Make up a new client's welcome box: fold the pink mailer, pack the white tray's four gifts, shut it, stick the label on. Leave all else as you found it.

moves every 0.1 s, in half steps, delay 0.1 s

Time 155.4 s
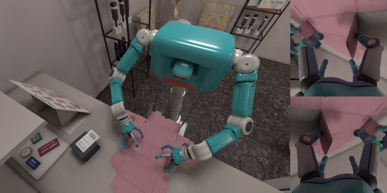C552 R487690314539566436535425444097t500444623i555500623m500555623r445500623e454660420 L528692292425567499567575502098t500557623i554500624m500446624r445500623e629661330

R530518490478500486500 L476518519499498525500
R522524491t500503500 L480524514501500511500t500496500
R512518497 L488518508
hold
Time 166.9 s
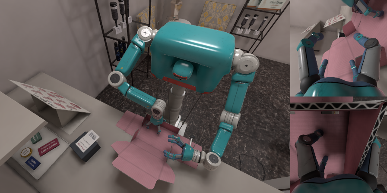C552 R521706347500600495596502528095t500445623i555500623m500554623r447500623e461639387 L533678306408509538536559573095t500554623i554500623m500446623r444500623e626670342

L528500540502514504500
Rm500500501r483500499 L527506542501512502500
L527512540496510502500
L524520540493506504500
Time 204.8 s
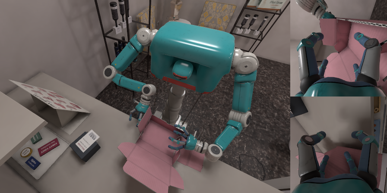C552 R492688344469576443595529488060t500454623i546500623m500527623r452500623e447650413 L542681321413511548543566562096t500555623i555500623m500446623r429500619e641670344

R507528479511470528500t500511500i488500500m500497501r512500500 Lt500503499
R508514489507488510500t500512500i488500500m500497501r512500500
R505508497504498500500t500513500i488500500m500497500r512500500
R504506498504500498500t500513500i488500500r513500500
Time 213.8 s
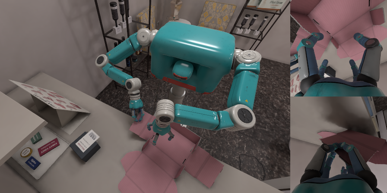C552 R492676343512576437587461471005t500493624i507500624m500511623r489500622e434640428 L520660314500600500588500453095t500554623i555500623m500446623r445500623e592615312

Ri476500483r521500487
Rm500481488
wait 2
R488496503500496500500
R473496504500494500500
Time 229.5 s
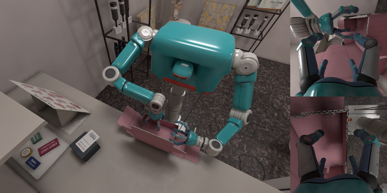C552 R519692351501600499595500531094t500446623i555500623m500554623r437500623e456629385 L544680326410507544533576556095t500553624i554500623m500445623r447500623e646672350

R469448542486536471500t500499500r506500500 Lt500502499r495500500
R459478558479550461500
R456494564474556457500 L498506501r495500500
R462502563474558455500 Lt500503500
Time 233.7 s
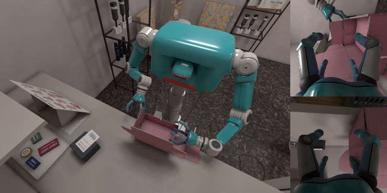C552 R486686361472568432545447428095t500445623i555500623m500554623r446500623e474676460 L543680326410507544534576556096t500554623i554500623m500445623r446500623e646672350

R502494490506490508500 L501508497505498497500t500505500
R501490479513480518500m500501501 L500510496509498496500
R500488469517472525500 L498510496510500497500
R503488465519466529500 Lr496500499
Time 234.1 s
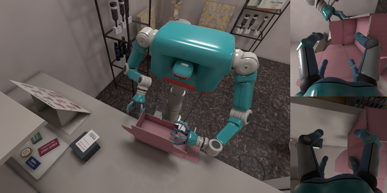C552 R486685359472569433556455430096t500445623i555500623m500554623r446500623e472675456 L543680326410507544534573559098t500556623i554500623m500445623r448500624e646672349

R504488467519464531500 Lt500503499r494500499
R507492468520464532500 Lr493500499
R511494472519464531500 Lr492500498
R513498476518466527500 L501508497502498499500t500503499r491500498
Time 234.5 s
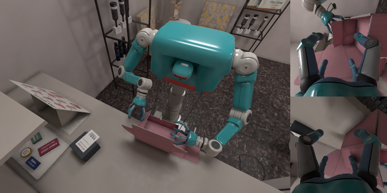C552 R487683352473572436580480444093t500445623i555500623m500552624r446500623e463672442 L543680326411506544535573559097t500555623i554500623m500445623r449500624e645672349

R511500486511480517500m500505499
R506502495 Lr490500498
R504502498503498501500m500508499 Lt500502500r490500498
Rm500509499 Lr489500498
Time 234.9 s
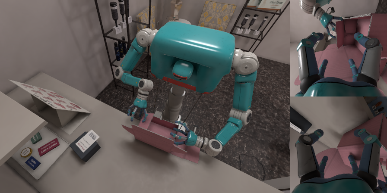C552 R488683350473573437588492453091t500445623i555500623m500550623r446500623e459669436 L543680326410506544534573559097t500555623i554500623m500445623r448500623e645672349

Rm500510499 Lr489500498
Rm500510499 Lr488500498
Rm500511499
Rm500511499 Lr488500498
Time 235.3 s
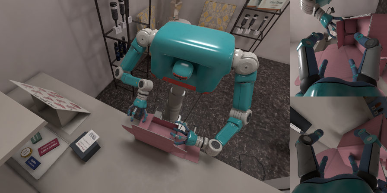C552 R488683349473574438588493454092t500445623i555500623m500551623r446500623e459669435 L543680326410506544534573559097t500555623i554500623m500445623r448500624e645672349

Rm500512499 Lr488500497
Lt500501500r488500497
Rm500511499 Lr488500497
hold
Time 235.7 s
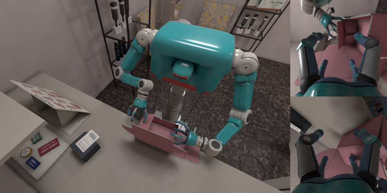C552 R488683350473574438589493454096t500445623i555500623m500555623r446500623e459669435 L543680326410506544534573559097t500555623i554500623m500445623r447500624e645672349

Lr488500497
hold
Lt500501500r487500497
R505500497502496504500m500506499
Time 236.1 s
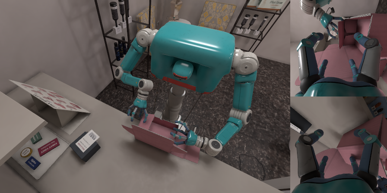C552 R488683350474574438589493454098t500445623i555500623m500557623r446500623e459669435 L543680326410506544534573559097t500555623i554500623m500445623r446500623e645672349

R511500490506484513500
R515504481512472521500m500505499 Lt500500499
R517508476518466527500m500504499 L499510494507500496500
R515514475519462529500m500503499 L498510492511500495500
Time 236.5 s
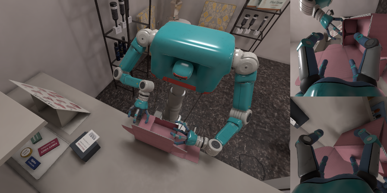C552 R491683347474574438594505467099t500445623i555500623m500558623r446500623e458667431 L543680326410506544534573559096t500555623i554500623m500445623r446500624e646672349

R512518474519462529500m500502499 L500510491511498495500
R506522475518462531500t500506500i492500500m500495500r507500500 L500512491509498496500
R502528477516460532500t500511500i487500501m500487501r513500500 Lt500500501r486500496
R498532477514462533500t500510500i487500501m500486501r512500500
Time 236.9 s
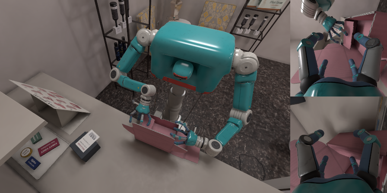C552 R493687342475576440595530497093t500448623i551500623m500555622r449500623e454661422 L543679326411506545536570562097t500555622i554500623m500445623r448500624e645671349

R494532478510466533500t500507500i488500500m500486501r512500500 Lr484500496
R491528482506474526500t500504500i488500500m500488500r512500500 Lr483500496
R494518492505486511500t500504500i488500500m500488500r512500500 Lr485500496
R495506498t500509500i488500500m500488500r512500500
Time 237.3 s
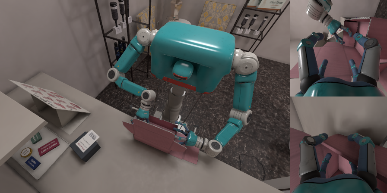C552 R493693338473575440586548520070t500458623i536500623m500541623r464500623e451657417 L543680325411506545536569563096t500554623i554500623m500445623r446500623e645672349

R496504500504498498500t500512500i488500500m500488500r512500500 Lr486500496
R497504499t500512500i487500500m500488500r512500500
R497502499504500498500t500513500i487500500m500487500r512500500 Lr489500497
R497502499503500496500t500513500i500500499m500486499r508500500 Lr490500498
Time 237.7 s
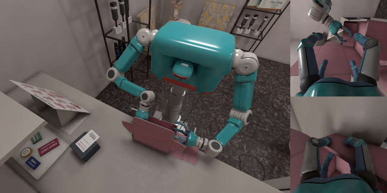C552 R492695338474576441586546523048t500471623i524500624m500532624r478500623e451656417 L543680325411506544536569563096t500554623i554500623m500445623r442500622e645672349

R499502498503498496500t500513500m500485499r506500500 Lr491500498
R499504498503498496500t500503498i490500496m500492497r505500498
R500504500t500513492i472500487m500480489r519500488 Lr492500498
R500506500501498497500t500523485i464500478m500468479r531500477 Lr493500499
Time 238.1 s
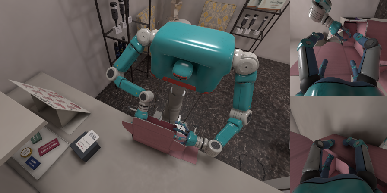C552 R491695338476578442587544524031t500479624i520500623m500523624r484500623e450656417 L543680325411506544536569563096t500554623i554500623m500445623r442500623e645671349

R502504499501498497500t500525483i463500473m500469478r534500472
R502502499501498497500t500522485m500473482 L500506496r494500499
R504502498501498497500t500517488m500481488r529499475 Lt500501499
R504504498i467499474r530499475 Lr496500499
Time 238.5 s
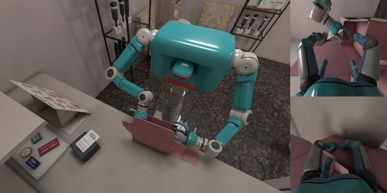C552 R491696338478579442587543526012t500486619i514500621m500512618r489500620e449656418 L543680325411506544536569563096t500554623i554500623m500445623r442500623e645671349

R502506499i467499474m499482489r530499475
R502506499498498496500i467499474m499482489r530499475 Lr497500499
R502508499i467498474m499482489r530498475 Lr498500499
Rm500477482r529500476 L502498499504496498500t500502500
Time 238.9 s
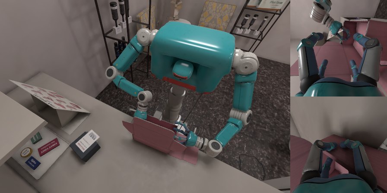C552 R491696338479579442587542526012t500486619i514500621m500512618r489500620e449655419 L543680325411506544536569563096t500554623i554500623m500445623r442500623e645671349

R502510499501500497500 L504480505504490498500r498500499
R502510499500498496500 L512460503502486499500r499500499
R500512500 L522452496t500499500r502500500
L526460489r504500501
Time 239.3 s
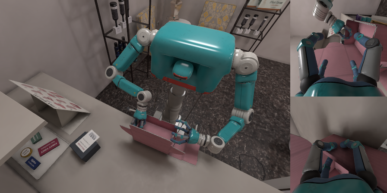C552 R491696338481579441587541527011t500487619i514500621m500512618r490500620e448655420 L545676326408507539533568565097t500555623i554500623m500445623r441500622e649672351

L516480492
hold
hold
hold
L499498498
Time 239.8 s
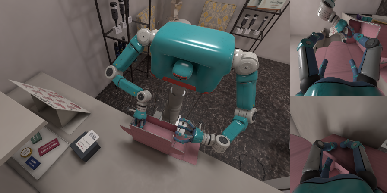C552 R491696338482579441587541527011t500487619i514500621m500512618r490500620e448655420 L548671325408507538532568566096t500554623i554500623m500445623r445500623e652670351

L498498496
L497498495
hold
hold
hold
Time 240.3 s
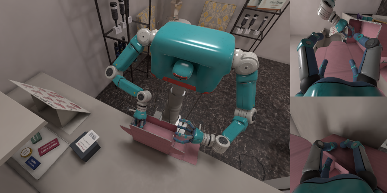C552 R491696338482579441587541527011t500487619i514500621m500512618r490500620e448655420 L548671324408507538532568566096t500554623i554500623m500445623r445500623e652670350

R501516502t500515491i469500478m500480486r526500480
R500520504t500509495i476500486m500487492r519500487
R500530504t500504498i483500491m500493497r513500492
R500542504t500502499i487500494m500498499r509500495
R500550504t500499500i490500496m500501500r506500497
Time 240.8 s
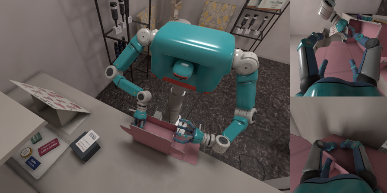C552 R491697338481578440587541527013t500486619i514500620m500512618r489500620e448655420 L548671324408507538532568566096t500554623i554500623m500445623r445500623e652670350

R500552504t500498501i493500498m500502501r505500498
R500532504i495500498m500502501r504500498
Rm500501501
Rm500501501r505500498
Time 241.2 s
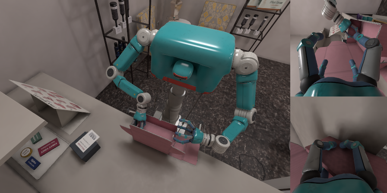C552 R491702338482579441587540528017t500484620i512500620m500515619r487500621e449656421 L548671324408507538532568566096t500554623i554500623m500445623r445500623e652670350

Rt500499501i496500499
Rt500496503i508500503m500505504r493500503
R502520504i510500504m500506505r492500503
R501522502i511500504r491500503
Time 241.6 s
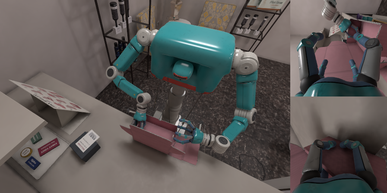C552 R491702339483580442588539528023t500482622i515500622m500518622r484500622e449656421 L548671324408507538532568566096t500554623i554500623m500445623r445500623e652670350

R497498499500500500500i505500502m500501501r496500501
Ri500500499m500499499r499500500
Ri498500499r502500500
hold
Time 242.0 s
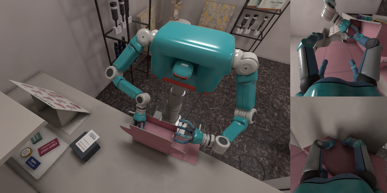C552 R491702338484581444588538529027t500480623i521500624m500520624r479500624e448656420 L548671324408507538532568566096t500554623i554500623m500445623r445500623e652670350

R502500504i499500500
R504504503496500502500
R504518503493500504500
R506528504490502503500
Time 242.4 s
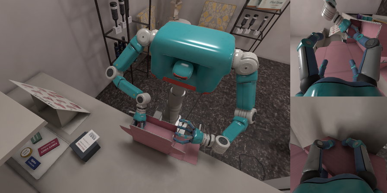C552 R491702338483580442588539529026t500480623i520500623m500520623r480500624e449656421 L548671324408507538532568566096t500554623i554500623m500445623r445500623e652670350

R505530506
hold
hold
hold
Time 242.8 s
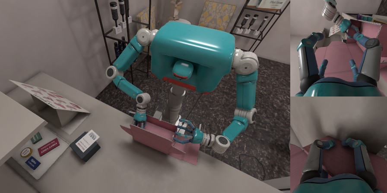C552 R491702338485580442588537529026t500480623i520500623m500520623r480500624e449656421 L548671324408507538532568566096t500554623i554500623m500445623r445500623e652670350

hold
hold
R501518506t500505500i495500500m500495500r506500500
R503512505
R502510504t500505500i495500500m500495500r505500499
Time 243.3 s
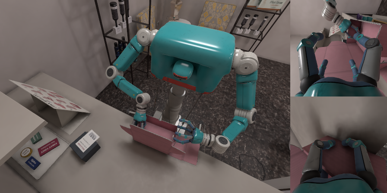C552 R491702338486580442588537529026t500480623i520500623m500520623r480500624e449656421 L548671324408507538532568566096t500554623i554500623m500445623r445500623e652670350

Rt500505497i492500496m500493496r508500495
Rt500510494i484500491m500486492r515500491
Rt500511493i484500490m500486491r515500491
R504516503i485500491
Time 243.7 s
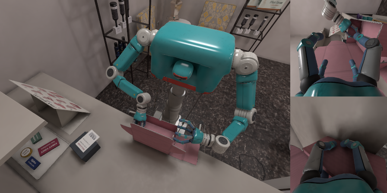C552 R491702338484579441588539528014t500485622i515500622m500512621r488500621e449656421 L548671324408507538532568566096t500554623i554500623m500445623r445500623e652670350

R502520504t500511494i483500490m500486492r515500491
R502524504t500512493i481500488m500485490r517500489
R502526504t500513493m500484490
R502528504r517500489
R502528504
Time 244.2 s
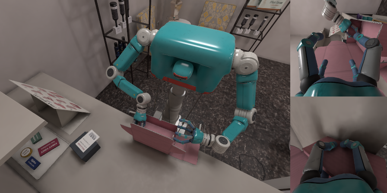C552 R491702338484580442588538528012t500486622i514500622m500511620r489500621e449656421 L548671324408507538532568566096t500554623i554500623m500445623r445500623e652670350

hold
hold
hold
R503522505488502503500
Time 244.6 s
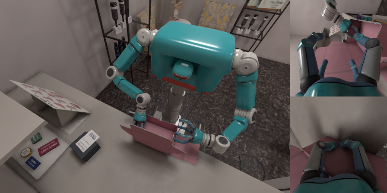C552 R491702338485580443588537529012t500486622i514500622m500511620r489500621e449656421 L548671324408507538532568566096t500554623i554500623m500445623r445500623e652670350

R503520505488502499500
R501520506487502495500
R501520506487502495500
R501524506
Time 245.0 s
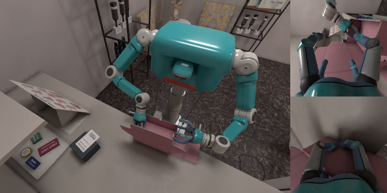C552 R491702338488580441590534528011t500486622i514500622m500511620r489500621e448656422 L548671324408507538532568566096t500554623i554500623m500445623r445500623e652670350

R500528504t500511493i482500489m500485491r516500490
R500530504490502503500
R500532504
hold
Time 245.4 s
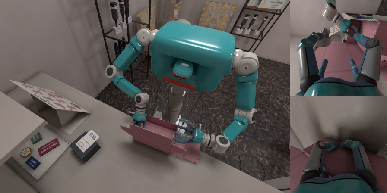C552 R491702338489580441590533528011t500486621i515500622m500511620r489500621e448656423 L548671324408507538532568566096t500554623i554500623m500445623r445500623e652670350

R500532504t500512493i480500488m500484490r518500489
Rr518500488
Ri480500487
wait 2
R501522506
R501514506
R503510505492502511500
